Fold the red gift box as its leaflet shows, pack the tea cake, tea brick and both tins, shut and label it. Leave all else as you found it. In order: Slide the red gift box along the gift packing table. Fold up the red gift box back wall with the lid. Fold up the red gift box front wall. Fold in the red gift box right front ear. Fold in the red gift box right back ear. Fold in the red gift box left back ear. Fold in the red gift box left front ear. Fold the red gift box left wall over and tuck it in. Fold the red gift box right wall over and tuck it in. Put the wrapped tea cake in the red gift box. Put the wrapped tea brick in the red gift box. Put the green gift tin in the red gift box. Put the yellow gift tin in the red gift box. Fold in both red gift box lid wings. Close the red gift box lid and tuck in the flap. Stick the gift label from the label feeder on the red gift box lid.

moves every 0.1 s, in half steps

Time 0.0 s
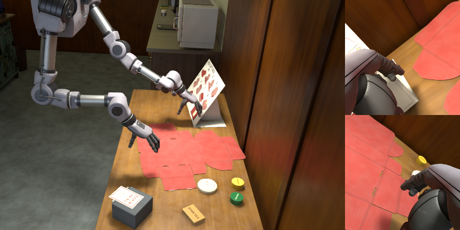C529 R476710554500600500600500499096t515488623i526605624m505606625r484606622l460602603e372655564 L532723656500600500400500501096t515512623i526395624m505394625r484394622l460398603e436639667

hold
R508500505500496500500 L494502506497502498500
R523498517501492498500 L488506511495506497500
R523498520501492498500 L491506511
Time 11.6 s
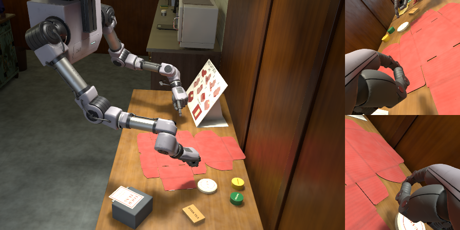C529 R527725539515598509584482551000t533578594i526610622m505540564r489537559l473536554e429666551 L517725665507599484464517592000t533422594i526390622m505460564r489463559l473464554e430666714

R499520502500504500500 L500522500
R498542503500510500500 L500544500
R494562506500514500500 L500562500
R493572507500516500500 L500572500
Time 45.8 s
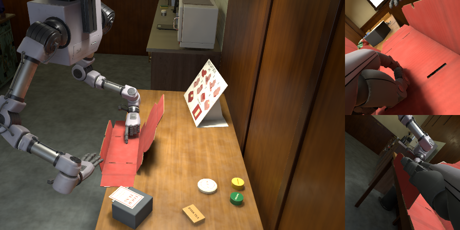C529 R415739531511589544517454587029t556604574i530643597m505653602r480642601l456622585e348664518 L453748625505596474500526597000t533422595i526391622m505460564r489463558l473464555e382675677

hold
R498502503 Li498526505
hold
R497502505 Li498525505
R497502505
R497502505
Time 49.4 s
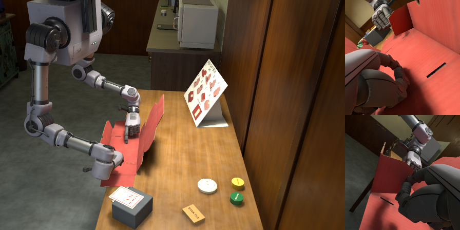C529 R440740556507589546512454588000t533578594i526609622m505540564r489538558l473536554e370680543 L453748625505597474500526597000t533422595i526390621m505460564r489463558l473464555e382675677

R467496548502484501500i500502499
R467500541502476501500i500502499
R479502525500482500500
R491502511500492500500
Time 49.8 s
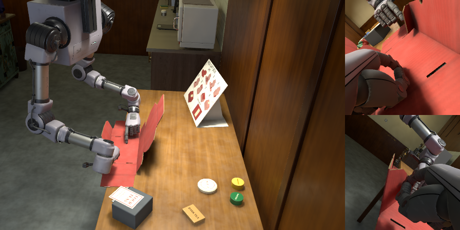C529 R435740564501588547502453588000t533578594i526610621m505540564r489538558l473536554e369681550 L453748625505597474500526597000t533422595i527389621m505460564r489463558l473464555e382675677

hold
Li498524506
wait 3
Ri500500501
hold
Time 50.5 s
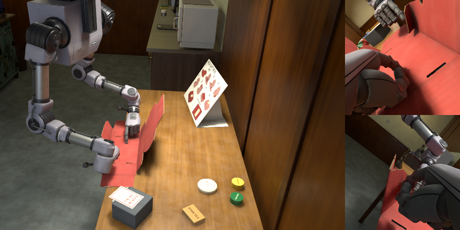C529 R434740564500588547500453588000t533578594i527611621m505540564r489538558l473536554e369681550 L453748625505597474500526597000t533422595i526390621m505460564r489463558l473464555e382675677

Li498524505
Ri500499500
hold
Li498524505
R500502500500502500500
R510500488500514500500
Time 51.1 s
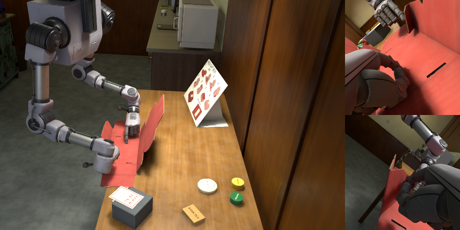C529 R434740564500588547501453588000t533578594i526610621m505540564r489538558l473536554e369681550 L453748625505597474500526597000t533422595i526390621m505460564r489463558l473464555e382675677

R522498469500524500500
R527502453500522500500
R531508448497510501500
R524512444490504501500 Li498524505
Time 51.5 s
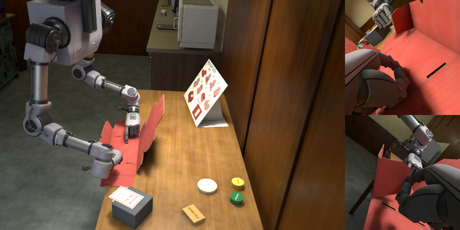C529 R440740555506589546513454588000t533578594i526610621m505540564r489538558l473536554e370680542 L453748625505596474500526597000t533422595i526390621m505460564r489463558l473464555e382675677

R517510440486500500500
R521502442485496502500
R533490448487490501500
R554488449490490501500
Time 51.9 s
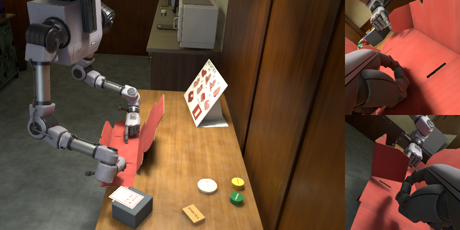C529 R446741543505593537510462592000t533578594i526610621m505540564r489538558l473536554e377678536 L453748625505596474500526597000t533422595i526390621m505460564r489463558l473464555e382675677

R572492446492492502500
R583498451
R588506459
R585512471
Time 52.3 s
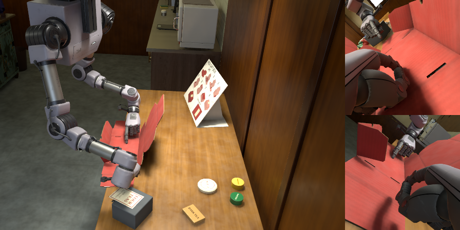C529 R463740532502594535507465594000t533578594i526610621m505540564r489538558l473536554e400674531 L453748625505597474500526597000t533422595i526390621m505460564r489463558l473464555e382675677

R581516485
R563516495
R532510502
R506506502
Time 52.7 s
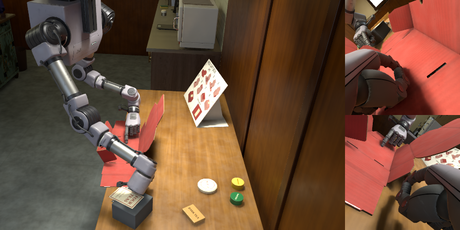C529 R477742529503594535507465594000t533578594i526610621m505540564r489538558l473536554e421665529 L453748625505597474500526597000t533422595i526390621m505460564r489463558l473464555e382675677

hold
hold
hold
R516508515
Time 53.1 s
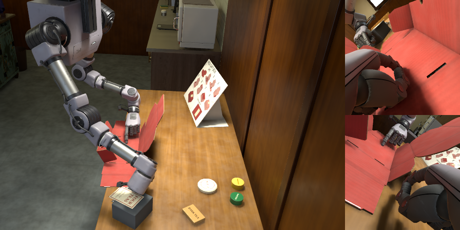C529 R476743529503594534507466594000t533578594i526610621m505540564r489538558l473536554e421665529 L453748625505596474500526597000t533422595i526390621m505460564r489463558l473464555e382675677

R529512528
R526510541
R502508537
R477506525 Li498523505
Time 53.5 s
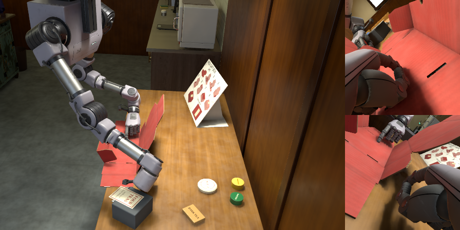C529 R481745536502594534507466594000t533578594i526610621m505540564r489538558l473536554e426663533 L453748625505596474500526597000t533422595i526390621m505460564r489463558l473464555e382675677

R460502510
R448500503500502500500
R444498502
R441496507503504499500
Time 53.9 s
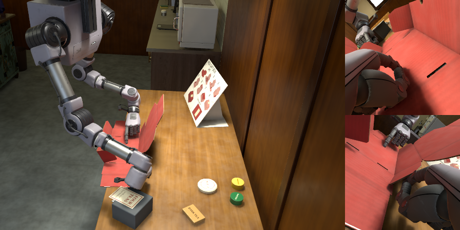C529 R473745537503594533508466594000t533578594i526610621m505540564r489538558l473536554e410672535 L453748625505596474500526597000t533422595i526390621m505460564r489463558l473464555e382675677

R438490515503508499500
R440486528504508500500
R448482540508510498500
R466482549514514497500
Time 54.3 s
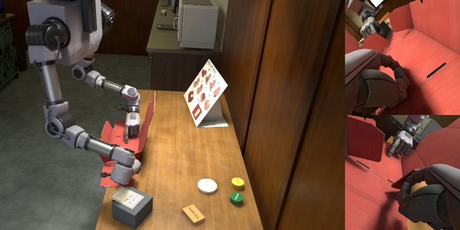C529 R460741542506593536514464592000t533578594i526609622m505540564r489538558l473536554e391678537 L453748625505596474500526597000t533422595i526390621m505460564r489463558l473464555e382675677

R477486559518518497500
R489492566521520497500i500502499
R500496567519520496500i500503499
R512496560512522496500
